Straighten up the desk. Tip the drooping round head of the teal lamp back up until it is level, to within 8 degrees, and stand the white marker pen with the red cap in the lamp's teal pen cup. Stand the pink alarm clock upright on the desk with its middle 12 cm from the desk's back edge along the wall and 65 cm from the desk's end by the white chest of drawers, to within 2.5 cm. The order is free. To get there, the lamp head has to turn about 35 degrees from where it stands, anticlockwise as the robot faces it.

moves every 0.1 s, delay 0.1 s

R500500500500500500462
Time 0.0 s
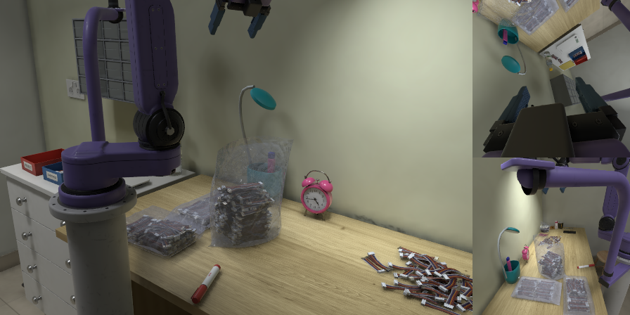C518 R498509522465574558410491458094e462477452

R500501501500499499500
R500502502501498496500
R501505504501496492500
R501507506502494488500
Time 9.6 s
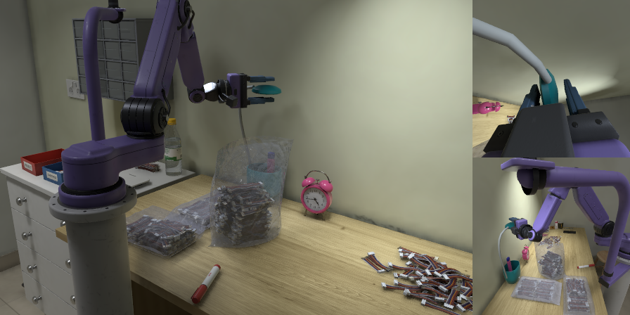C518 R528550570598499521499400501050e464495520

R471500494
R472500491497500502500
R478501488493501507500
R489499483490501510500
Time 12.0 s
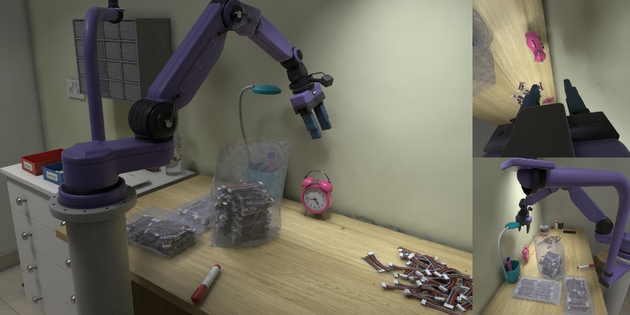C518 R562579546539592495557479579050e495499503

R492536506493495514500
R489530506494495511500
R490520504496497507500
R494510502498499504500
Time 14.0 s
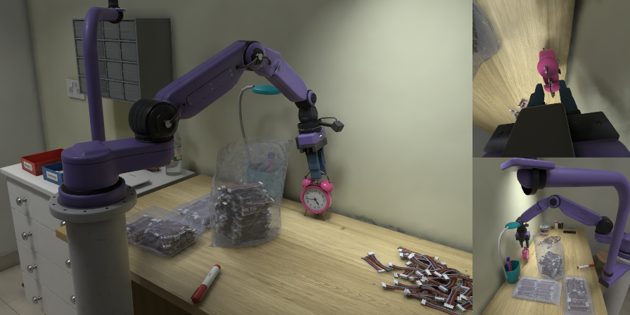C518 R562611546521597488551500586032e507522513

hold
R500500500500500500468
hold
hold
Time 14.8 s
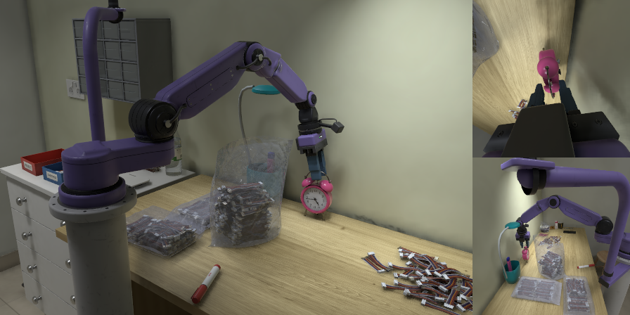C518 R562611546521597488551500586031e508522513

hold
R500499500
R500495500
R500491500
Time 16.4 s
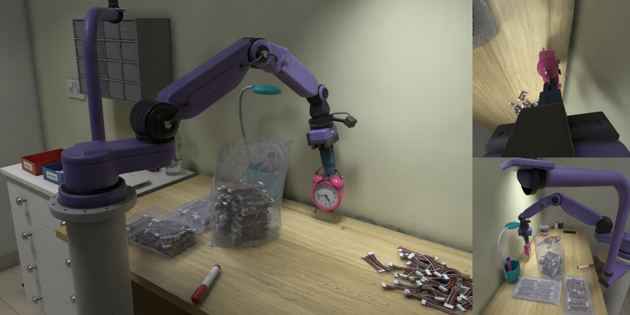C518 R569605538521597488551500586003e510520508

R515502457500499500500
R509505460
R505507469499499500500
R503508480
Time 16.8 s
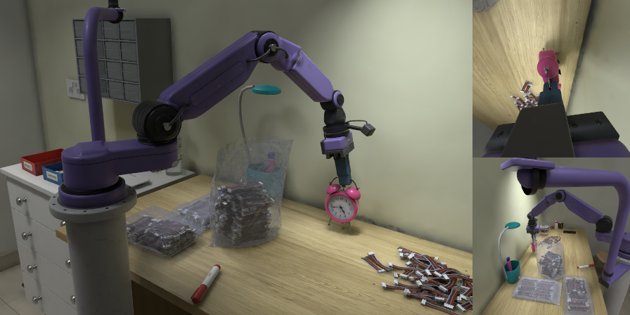C518 R575607520521597488550500587003e515516497

R500509491
R500509497
R500506500
hold
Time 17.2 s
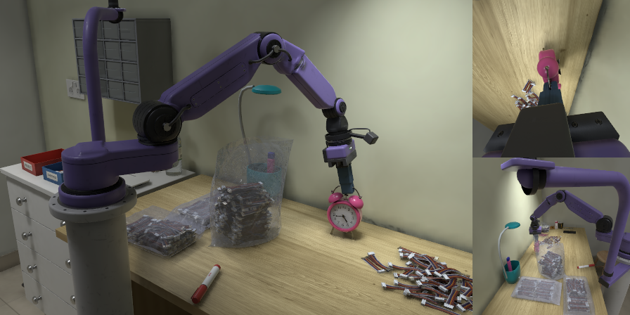C518 R576611517521597488549500587003e517516495

hold
R500501500500500500540
R500501500500500500540
R500501500500500500540
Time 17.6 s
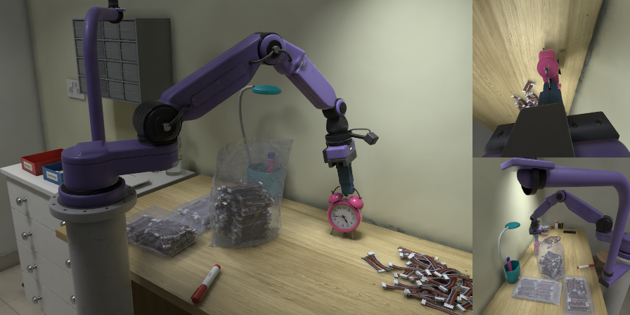C518 R576611517521597488549500587003e517516495

R500501500500500500540
R500500500500500500520
hold
R499496501
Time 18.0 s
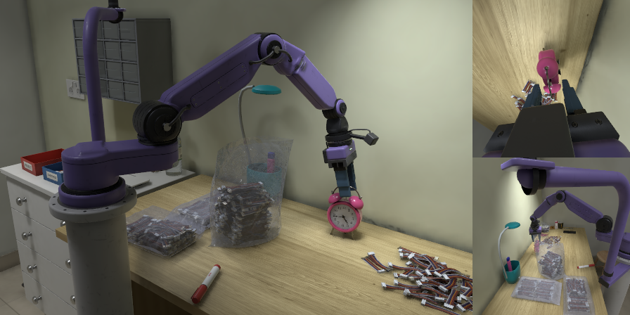C518 R576611517521597488549500587043e517517495

R498490502
R495481502500501500500
R491470502500504500500
R485469500499508501500
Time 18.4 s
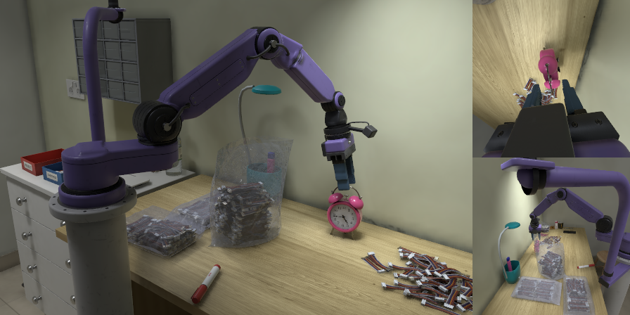C518 R574605517521597487551500586044e515514494

R478478494498513502500
R473490487497516503500
R468500481497517503500
R466506479497517502500
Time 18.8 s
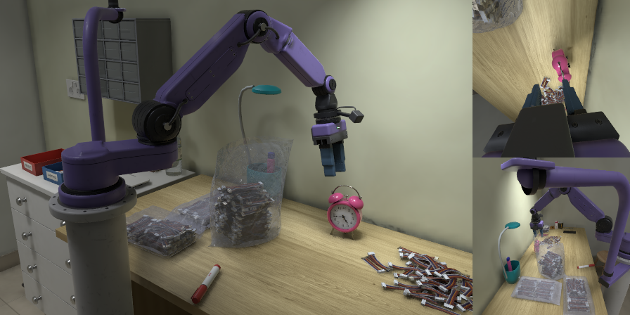C518 R564597514515597481567504574044e509505493

R465508478496518501500
R464510478495518501500
R463511478496517501500
R463513477495517501500
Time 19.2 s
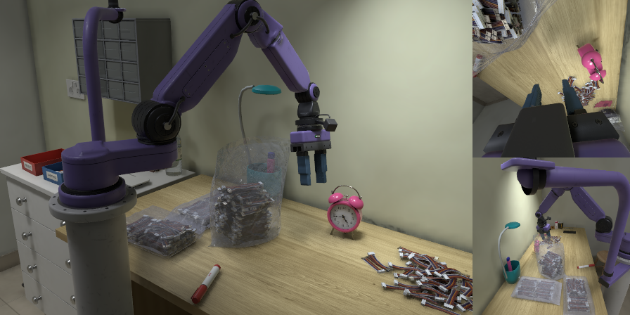C518 R548601504507596473584509553044e504500492

R463514476495517501500
R463514476495517500500
R463514476494517499500
R463515476494517499500
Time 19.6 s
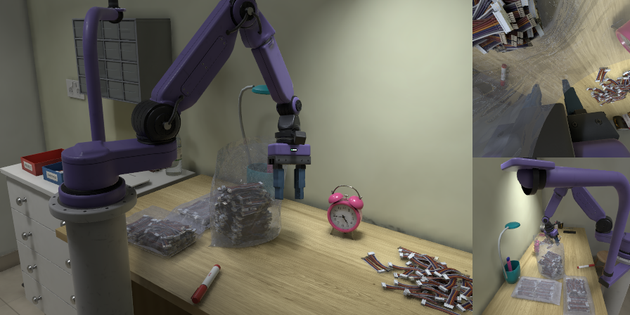C518 R531607493499594465595512529044e502497492

R462515476493517499500
R462514476493517499500
R462514476493517498500
R461514475493516497500
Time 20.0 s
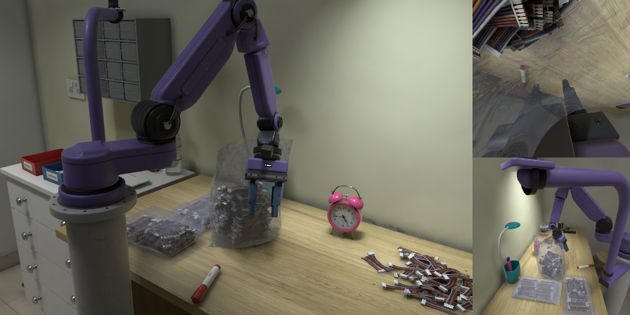C518 R515613483491590457599512503044e502498494

R460514475493516496500
R460513475493516496500
R461511476493514496500
R467508481495511496500
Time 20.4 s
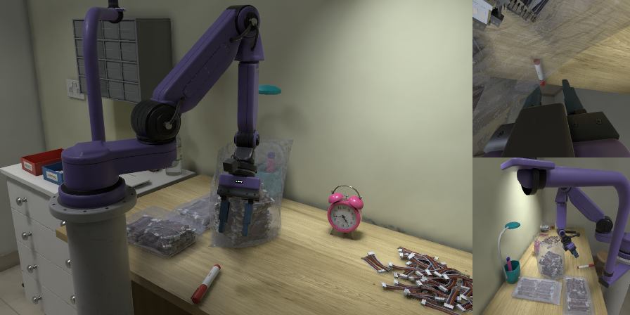C518 R497619472485585450598505479044e504502498

R478505487497508497500
R488502493
R496501497500502500500
R499500499500501500500
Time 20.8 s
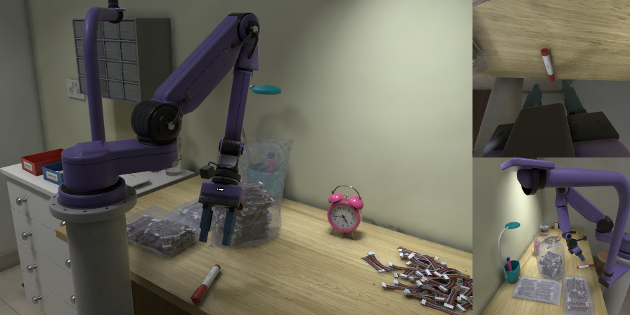C518 R488621467483584448595500470044e504506502

R500500500
hold
R502503501
R505508503498500501500
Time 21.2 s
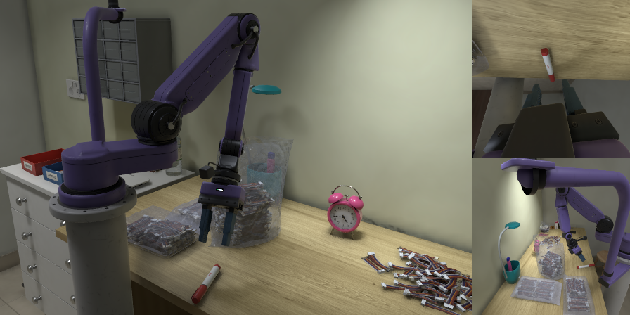C518 R489621467483584448595500469044e504506502

R504516502
R498524497
R494528493501499499500
R494527493502499499500
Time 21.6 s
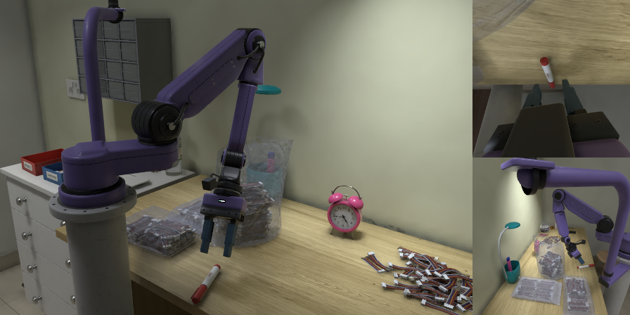C518 R489630466482583447595500469044e508514505

R495524495
R497519497e505522505
R499512499
R500505500
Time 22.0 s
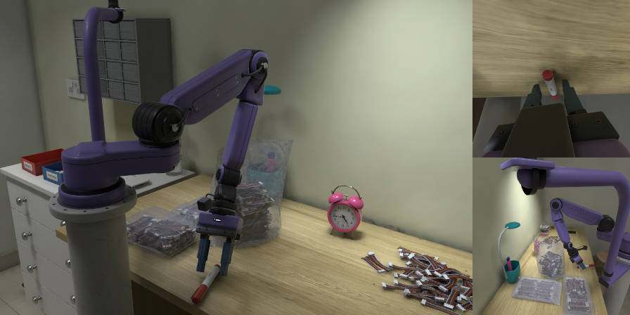C518 R487639464483584448595500470044e510526508

hold
R500500500
R500500500500500500460
R500500500500500500460
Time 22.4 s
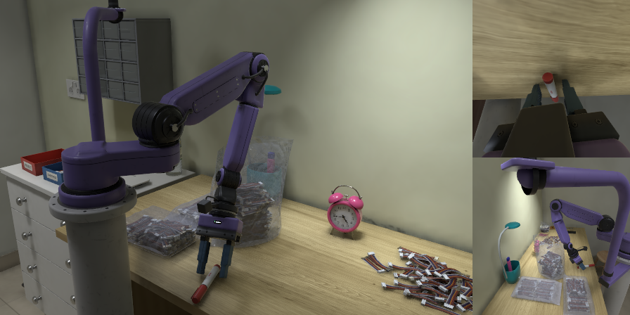C518 R487640464483584448595500470044e510528508

R500500500500500500460
hold
R500500500500500500464
hold
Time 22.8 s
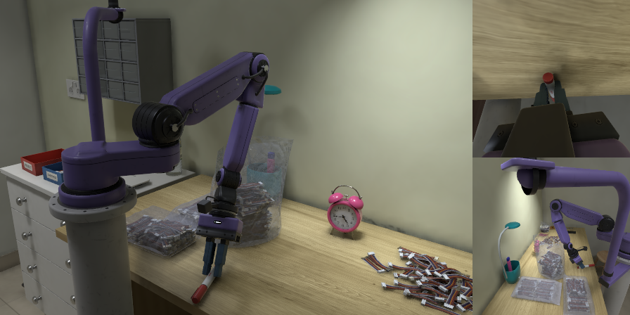C518 R487640464483584448595500470015e510528508

R500497500
R500493500
R500486500
R500478500
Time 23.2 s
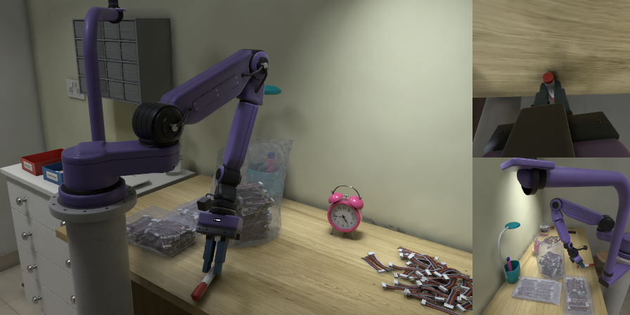C518 R487638464483584448595500470015e510526508

R500477500
R500482500
R499490499
R500496499
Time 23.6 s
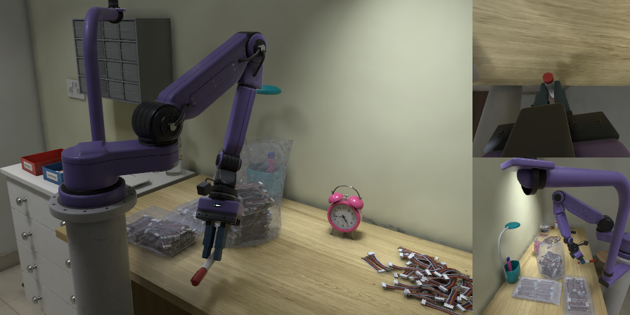C518 R487629464483584448595500470015e508516505

hold
hold
hold
R503496505500501500500
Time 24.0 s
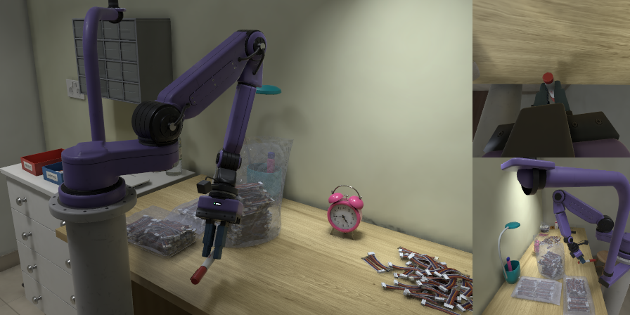C518 R487629464483584448595500469015e508515505

R507489510500502500500
R512477517500504499500
R515465523501505498500
R512457526502506496500
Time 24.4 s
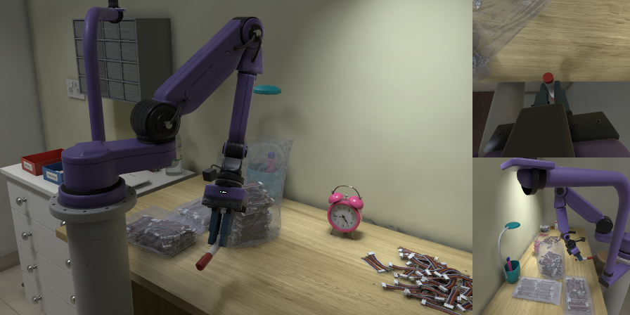C518 R491621470482584449594499465015e506508502

R507453526502506494500
R501452525503506492500
R497452526504506491500
R493454528504506489500
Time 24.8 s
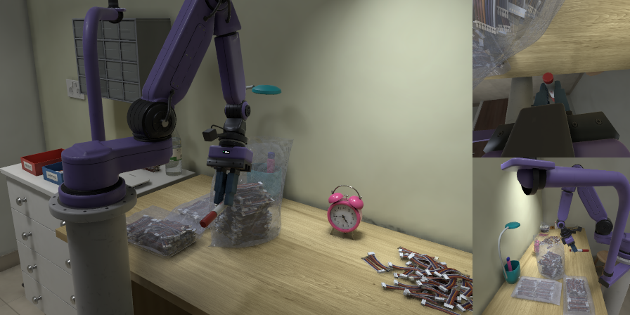C518 R493601481486588455590492457015e488489494

R489456530504506487500
R485459533505506486500
R483463536506506486500
R482467539507506485500
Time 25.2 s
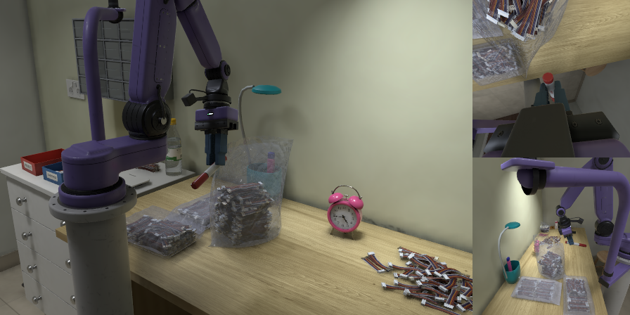C518 R488582495501593462583478448015e463478482

R481471542509507485500
R483477545510506485500
R486482546510506485500e487500503
R491489547511505485500e498500510
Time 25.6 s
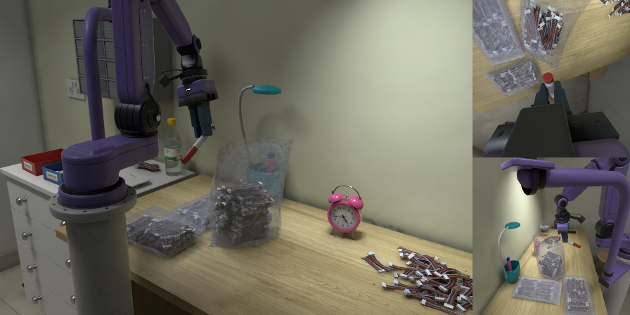C518 R480570514519595474571468437015e450477477

R497495547512505486500e504501515
R503499547513504487500e503502521
R509503546514503487500e503503524
R516507543514503487500e503504526
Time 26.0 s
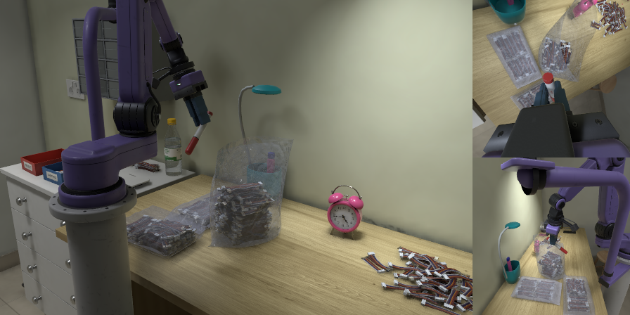C518 R480568534538592489559467427015e450477484

R522509540515503487500
R527511538515502487500
R530513537515501487500
R532514536516500488500
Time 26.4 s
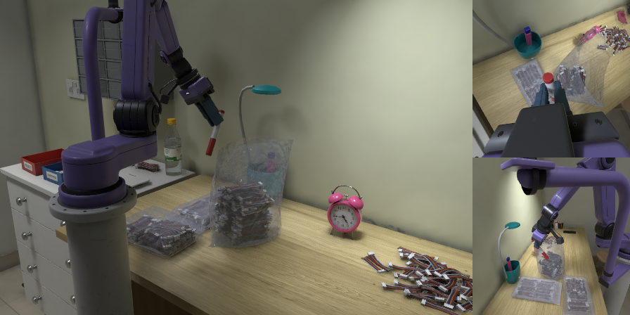C518 R490572552555583506550473418015e451480497

R533514535516500489500
R534514535516500490500
R533514534517499490500
R532513532517499491500
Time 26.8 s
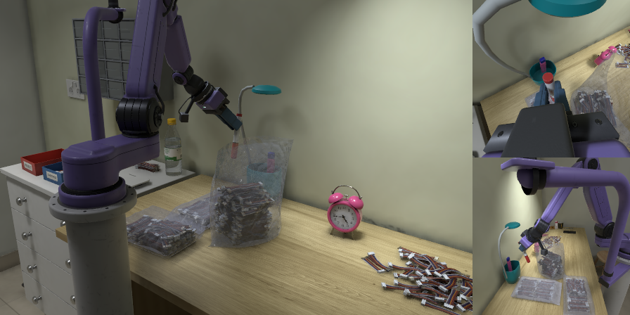C518 R504579568568569524546485413015e456486510

R529512529516499492500
R522509521512499495500
R514505513507499497500
R508502506
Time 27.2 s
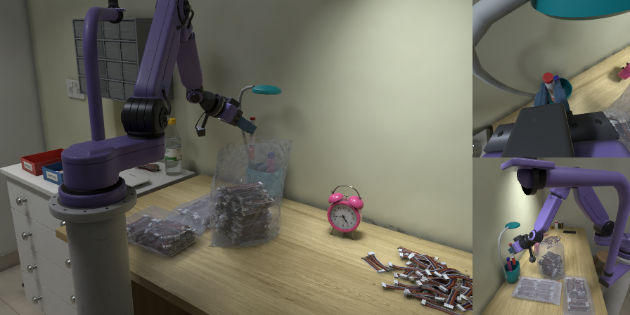C518 R514583579573556538547499412015e464495520

R503501501501500499500
hold
hold
hold
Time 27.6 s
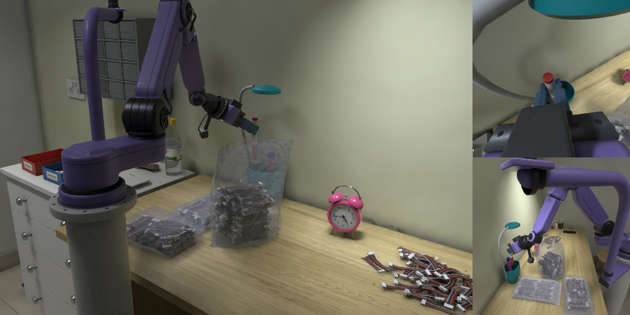C518 R516584580574554540547500412015e465497521

R500500500
R503501501
R507504503
R510512504
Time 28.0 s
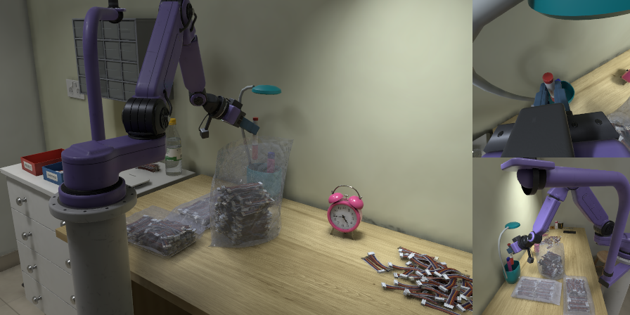C518 R517584580574554539547500412015e465497521

R510523505
R507531504
R502536502
R500534500
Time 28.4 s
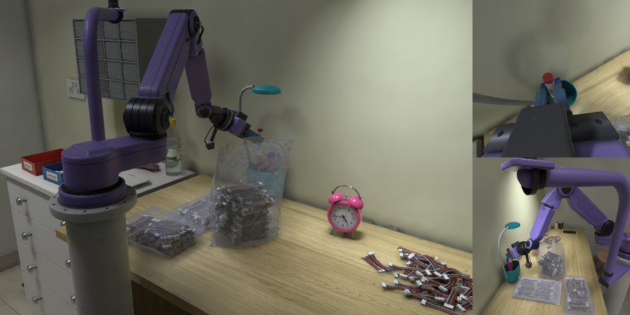C518 R520595582574554539547500412015e469504526

R500529499
R500522500
R500516500
R500510500
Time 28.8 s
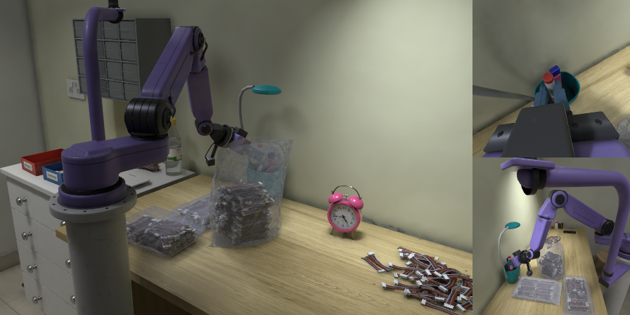C518 R520607582574554539547500412015e471514532

hold
hold
hold
R500500500500500500521
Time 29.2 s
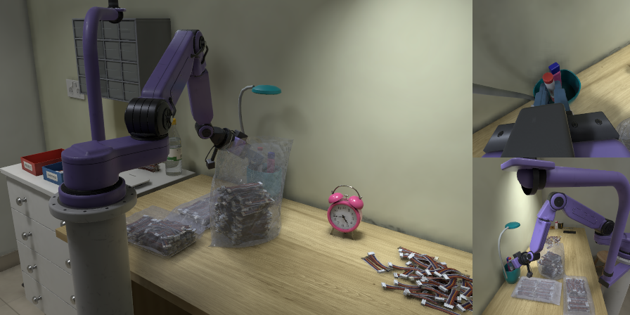C518 R520608582574554539547500412015e471516533

hold
hold
hold
hold
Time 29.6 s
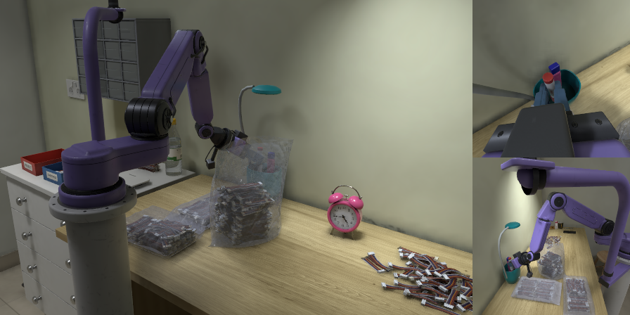C518 R520608582574554539547500412027e471516533

hold
R497498498
R493495496
R486488493
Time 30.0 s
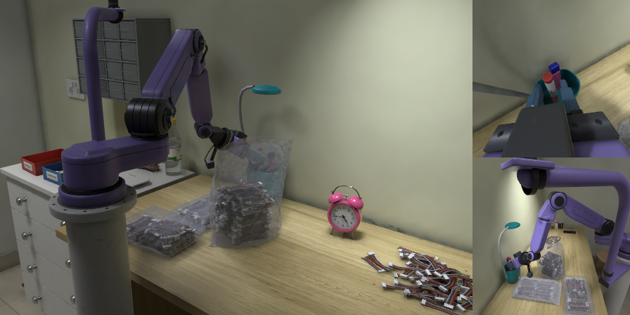C518 R519608582574554539547500412036e471515533

R477480489
R474473486500500500524
R475469486
R480472489
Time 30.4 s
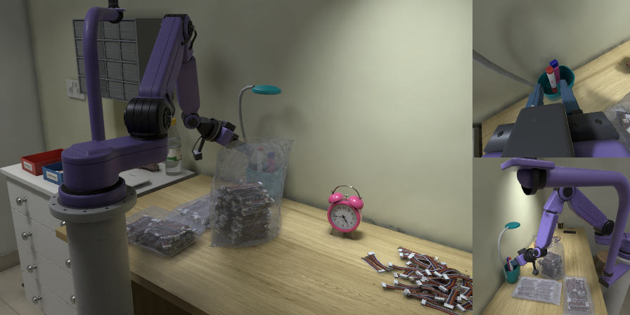C518 R510598576574554540547500412036e465507529

R486481493
R493490496
R498496499
R500499500
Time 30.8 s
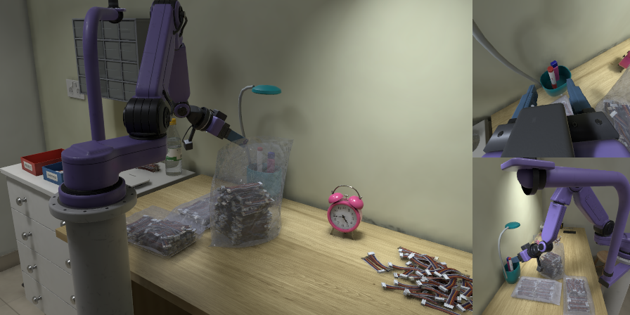C518 R504591574574554540547500412060e459498523

hold
hold
hold
hold
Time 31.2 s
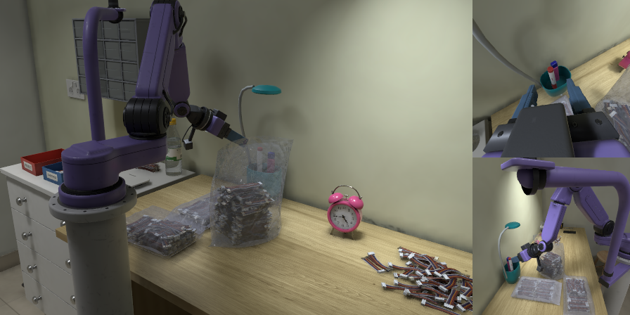C518 R504591574574554540547500412060e459498523

hold
hold
hold
hold
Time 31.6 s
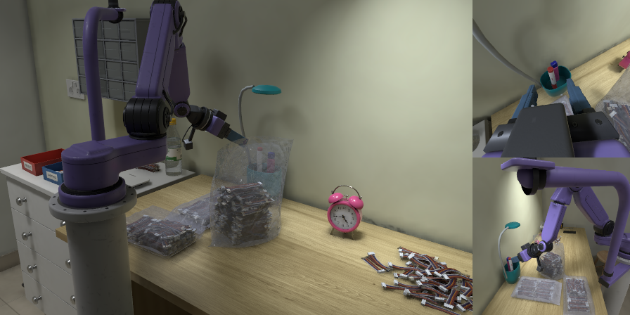C518 R504591574574554540547500412060e459498523

hold
hold
hold
hold
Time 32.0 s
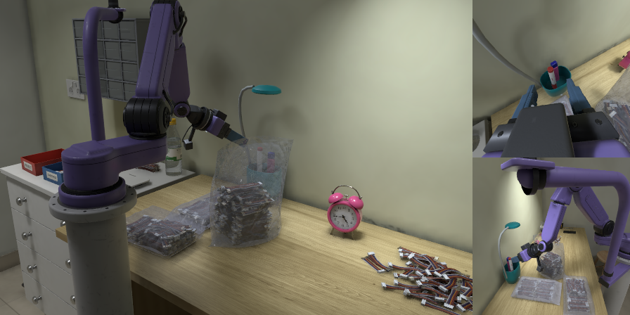C518 R504591574574554540547500412060e459498523

hold
hold
hold
hold
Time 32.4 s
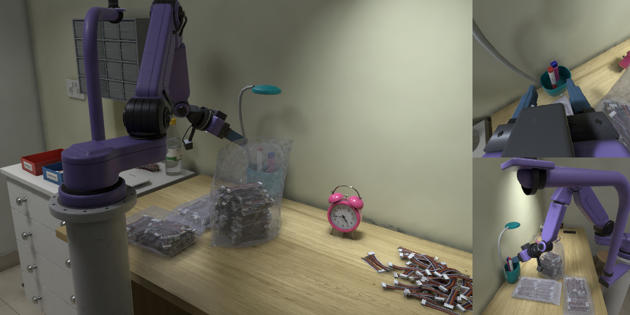C518 R504591574574554540547500412060e459498523

done
